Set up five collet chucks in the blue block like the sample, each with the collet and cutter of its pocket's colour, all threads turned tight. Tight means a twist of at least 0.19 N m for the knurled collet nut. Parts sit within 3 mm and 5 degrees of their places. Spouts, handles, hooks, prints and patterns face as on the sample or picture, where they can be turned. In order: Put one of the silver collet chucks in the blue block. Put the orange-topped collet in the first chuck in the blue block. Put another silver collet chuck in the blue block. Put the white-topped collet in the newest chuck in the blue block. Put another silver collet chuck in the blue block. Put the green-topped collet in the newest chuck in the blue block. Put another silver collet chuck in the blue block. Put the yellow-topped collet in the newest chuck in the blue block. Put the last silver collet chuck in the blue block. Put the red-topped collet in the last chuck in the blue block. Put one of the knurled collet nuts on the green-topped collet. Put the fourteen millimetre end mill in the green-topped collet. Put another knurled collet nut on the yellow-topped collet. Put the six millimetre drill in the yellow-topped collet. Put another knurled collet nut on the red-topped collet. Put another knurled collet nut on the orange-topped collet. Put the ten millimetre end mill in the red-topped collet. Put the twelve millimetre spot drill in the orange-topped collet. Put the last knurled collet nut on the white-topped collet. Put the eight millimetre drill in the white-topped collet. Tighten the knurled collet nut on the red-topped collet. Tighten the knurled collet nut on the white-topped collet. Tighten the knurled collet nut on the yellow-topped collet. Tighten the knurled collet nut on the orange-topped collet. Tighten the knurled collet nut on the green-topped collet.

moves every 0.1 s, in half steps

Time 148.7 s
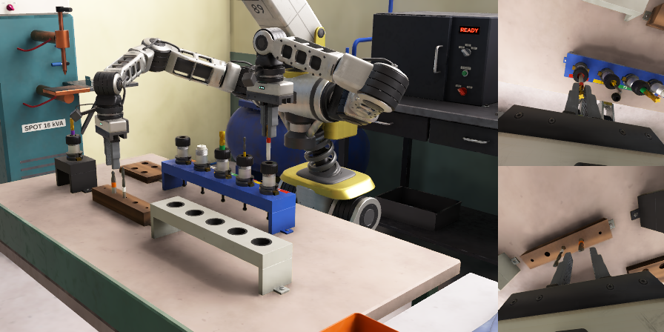C516 R410612641500600500446500584033e428546710 L512584606500600499433500574009e569548567

hold
hold
hold
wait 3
R500514500 L500508500
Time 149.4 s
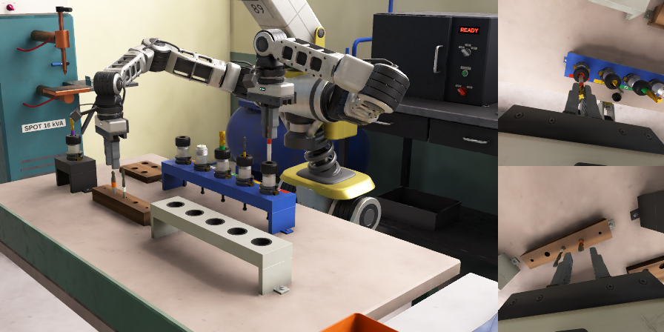C516 R409612641500600500446500584033e428546710 L512584606500600499433500574009e569548567

R500530500 L498516500
R498548500 L498522499502498500500
R498554500 L500522498
R500546500 L502522500500500500500
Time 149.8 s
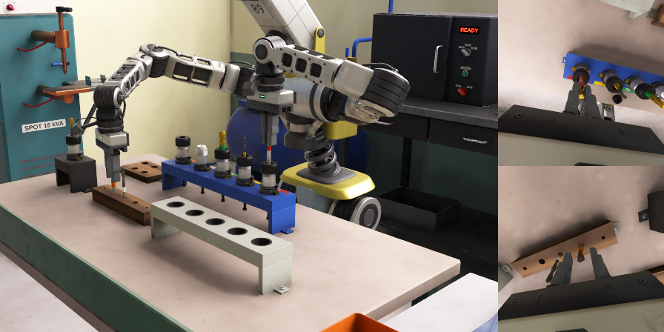C516 R409622641500600500446500584033e427550709 L512589606500600500432500574009e569550566

R500528500500500500467 L500522502
R500514502 L500524500
R500506500 L500524500
L500522500
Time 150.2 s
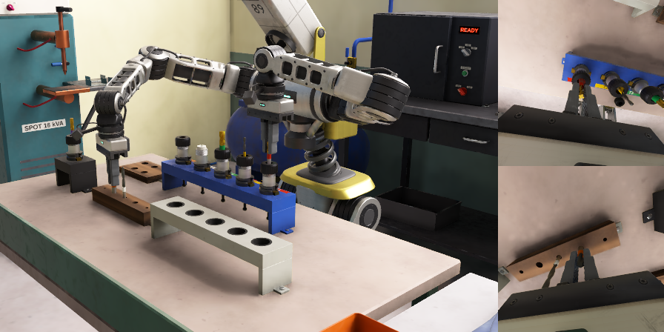C516 R409625641500600500446500584011e427552709 L512594606500600500433500574009e569553566

L498522500
L498518499
L500514498
hold
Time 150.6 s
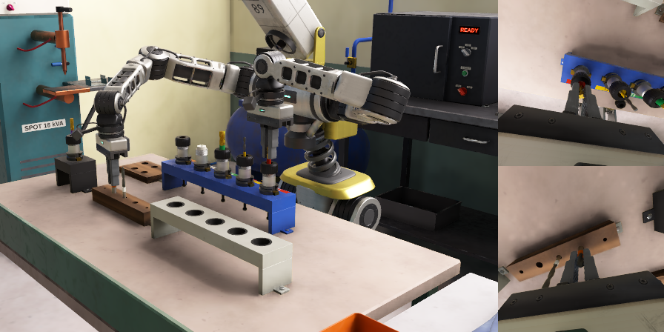C516 R409625641500600500446500584011e427552708 L512596606500600500433500574009e570554565

hold
R500492500 L500506498500500500516
R500476500
R500456500 L500504500
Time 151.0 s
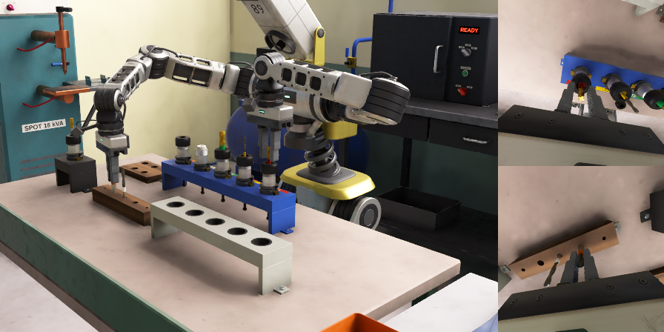C516 R409622641500600500446500584011e427551709 L512597606500600500433500574025e570555565

R500444500
R502440501e507470504 L500494500
R507440504e508466508 L500490500
R527440518e508464525 L500480500
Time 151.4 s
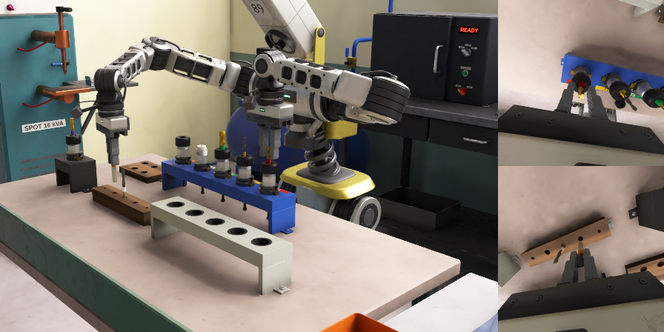C516 R411609642500600500446500584011e428545710 L512596606500600500433500574025e570554565

R546438532e507464548 L500468502500500500538
R562440547e507464558 L498454509
R570444554e510464561 L496450519500496500500
R575448557 L491478543500494498500
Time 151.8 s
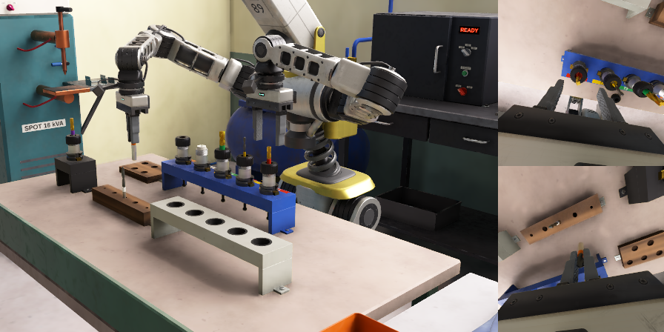C516 R424597651500600500446500584011e430538722 L511587609499600500431500573063e568550566

R579450556 L484512565500494500500e449476510
R579452556 L482544580500492500500e435480513
R577456558 L480560585500490500500
R572462553 L480570585500488500500
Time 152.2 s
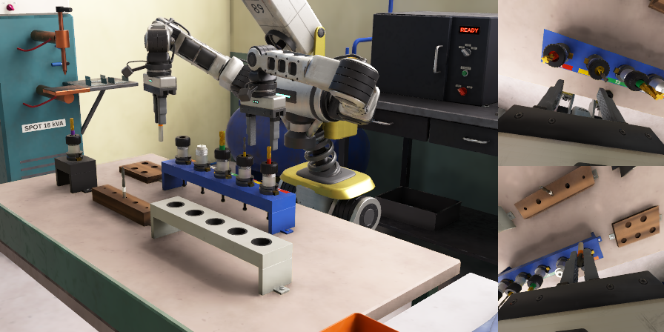C516 R441587663499600500446500584011e433533734 L507596626500600499427501568063e554546569

R565470549e515486540 L482572582502488500500
R556484538e513488532 L482574582502488500500
R544496531 L482572582500488502500
R525506519 L482572582500488502500
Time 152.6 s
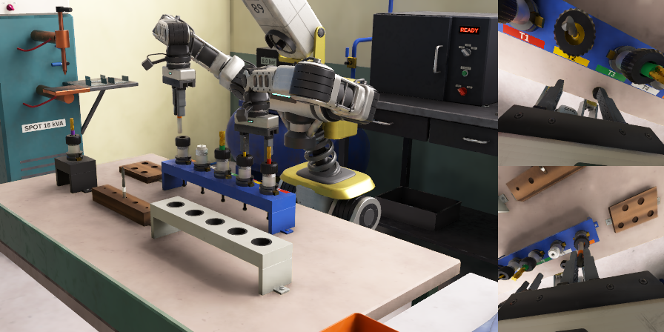C516 R451584670500600500446500584011e436531741 L504610642500600499422501562063e533547577

R510510508 L482572582500490500500
R504508501 L483566576502490500500
L483560568502490501500
L486548555
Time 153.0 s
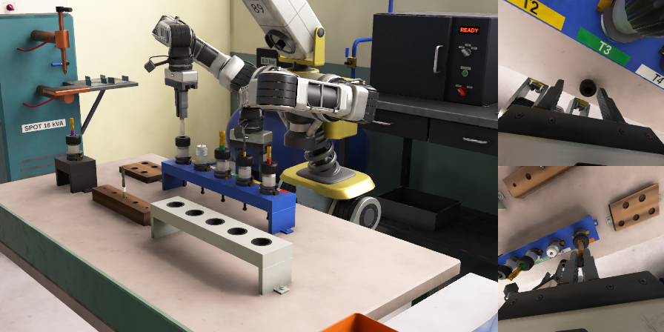C516 R452585671500600500446500584011e436531742 L500626660500600500417500556063e515553589

R500500500 L489538543500496500500
L492524528500496500500
L498514517
L499506506
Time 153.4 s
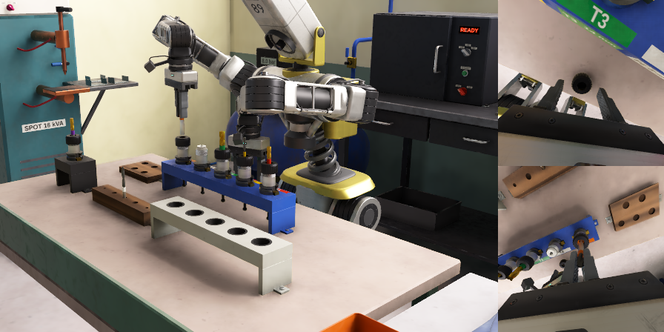C516 R452585672500600500446500584011e436531742 L499631665501600500416501554063e508557596

L499504502
hold
L500500500
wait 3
R500508500 L500508500
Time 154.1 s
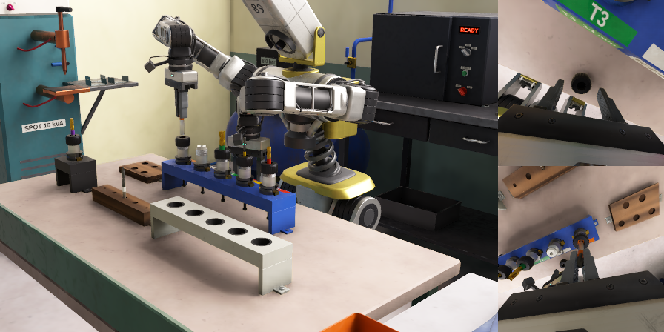C516 R452585672500600500446500584011e436531742 L499631665501600500416500554063e508557596

R500516500 L500518502e496500507
R500520500 L500528502500500502500e494504510
R500522500 L498530500e494514508
R500522500 L500524500
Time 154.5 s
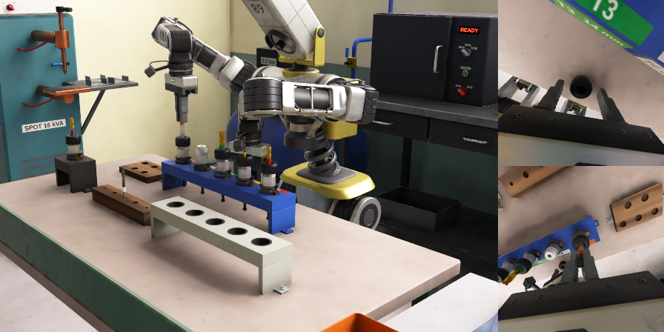C516 R452589671500600500446500584011e435533741 L499636666500600500416500554063e507559597

R500524500 L500518500500498500460
R500524500 L500510500500498500460
R500522500 L500504500500500500460
R500522500 L500502500500500500490
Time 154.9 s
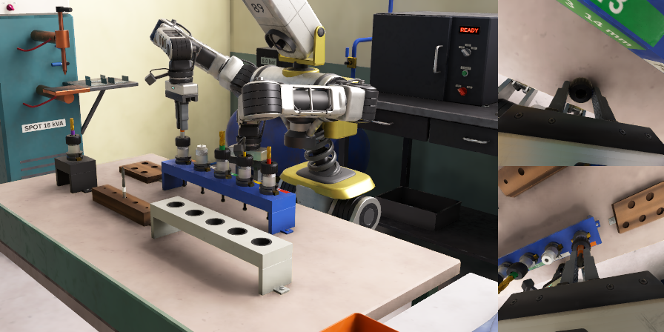C516 R452594671500600500446500584011e434534741 L499638666500600500416500554041e507560598

R500522500 L500502500500500500490
R500518500 L500502500500500500490
R500512500
R500506500
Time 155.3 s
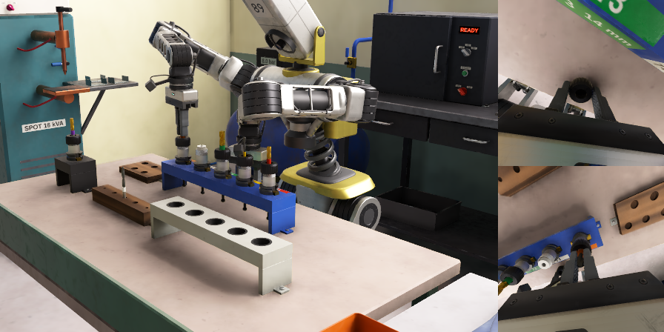C516 R452598671500600500446500584011e433536740 L499638666500600500416500554041e507560598

hold
hold
R500500500500500500517
hold
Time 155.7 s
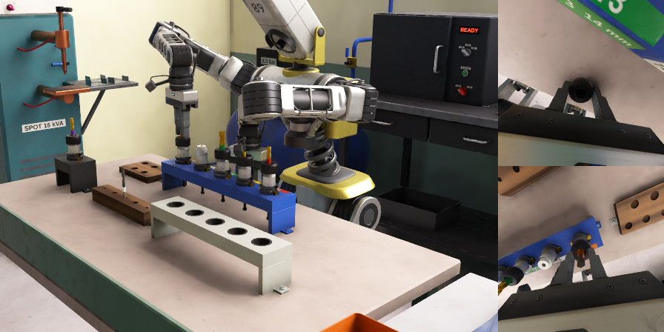C516 R452598671500600500446500584028e433536740 L499638666500600500416500554041e507560598

R500498500
R500496500
R500494500
R500492500
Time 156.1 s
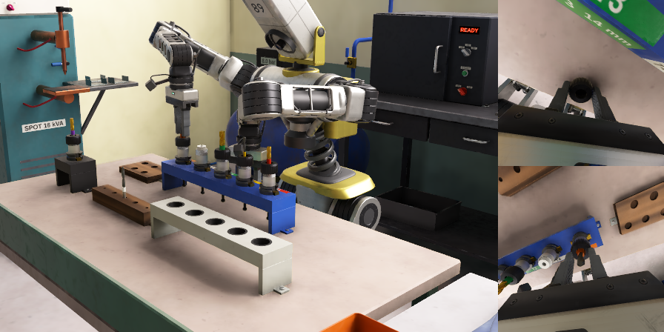C516 R452597672500600500446500584028e433536741 L499638666500600500416500554041e507560598

R500484500e507490504
R500472500e511486504 L500500500
R500456498e511484504 L500490500
R494448493e508484498 L500472500500496500500
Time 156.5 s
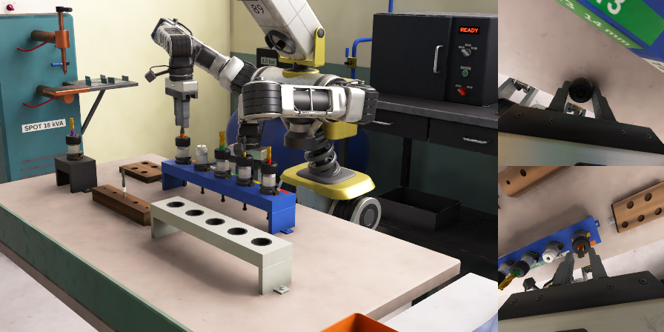C516 R452590671500600500446500584028e435533741 L499637666500600500415500553041e507560598

R478466474e502486481 L493442497500488500500
R461494454e495492460 L487420495500478500500
R446518436e489502443 L473410490500470500500
R440530428e487508435 L462408486500466500500
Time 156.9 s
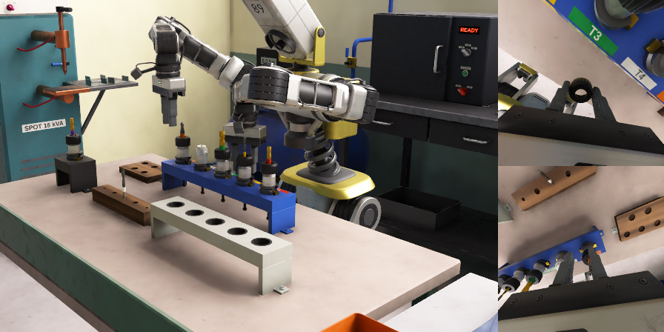C516 R443590661500600500446500584028e434532734 L495620664499600500407499538041e510552596

R438538426e486514431 L451412485500466500500
R438542426e488518431 L445418482500466500500
R438544426 L435426478500464500500
R440544428 L431432477500464500500
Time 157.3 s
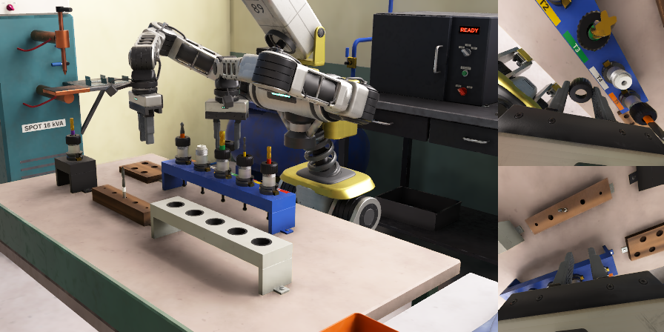C516 R430598645501600501446500584028e431535719 L482603660500600500401500512041e513544595

R446540434 L433442476500468500500
R452534443 L440452479500474500500
R461528454 L446466482500480502500
R469522464 L456482486500486502500
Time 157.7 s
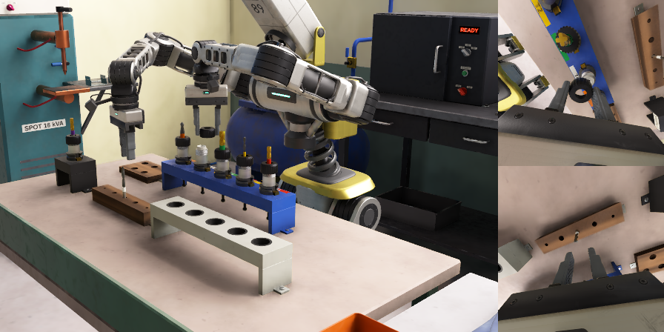C516 R420605634500600501446500584028e431542706 L470594656500600501400500494041e513541598

R480514476 L473498490498492500500
R489508486 L489508496498496500500
R494504493 L498508499
L500506500500498500500
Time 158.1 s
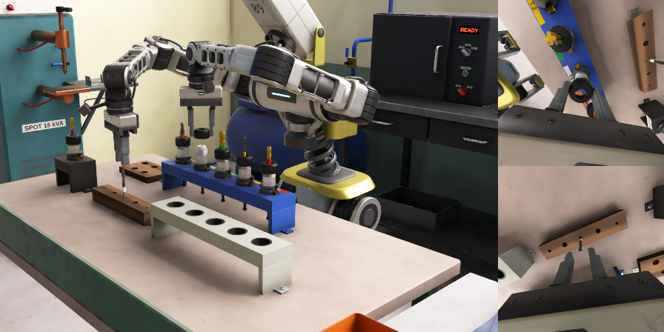C516 R418607631500600500446500584028e431544702 L467595655500600500400500491041e512541599

L500502500
hold
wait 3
R500512500 L500508500
R500526500e500504498 L498520500
